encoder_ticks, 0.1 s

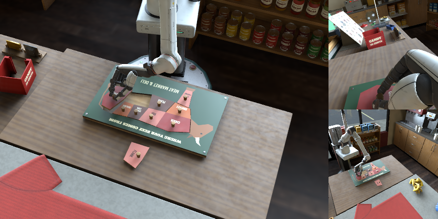R joints -12 37 112 133 -76 48, 622 -123 68, 59 -44 -68, -59 -81 1, 4, tips 23 47 177, 23 80 178, 9 64 89, -14 61 79, -31 59 72. Torso joints 517. Base. Camera 1810 266 1487, -62 -9 -78, -15 99 1
1907,2474,3323,3559,1181,2594,4,23,47,177,23,80,178,9,64,89,-14,61,79,-31,59,72,517,0,0,2048

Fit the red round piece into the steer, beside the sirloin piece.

1910,2470,3326,3556,1192,2587,0,25,63,172,26,65,173,9,64,89,-15,60,79,-30,59,73,517,0,0,2048
